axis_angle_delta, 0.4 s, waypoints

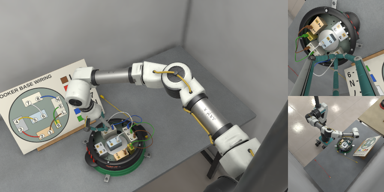R 607 11 112, 1 -26 -97, 90 42 -11, 3, tips 0 -9 200, 5 3 199, -7 4 200. Base. Camera -43 218 1127, 54 -34 -77, -52 -85 1

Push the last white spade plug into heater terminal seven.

position: 0.0 0.0 -0.5; rotation: -0.21 0.64 0.73 2.5; gripper: 0.0; thumb: 0.0 0.2 0.0; index: -0.2 -0.1 -0.1; middle: 0.2 -0.1 -0.1
base: 0.0 0.0 0.0
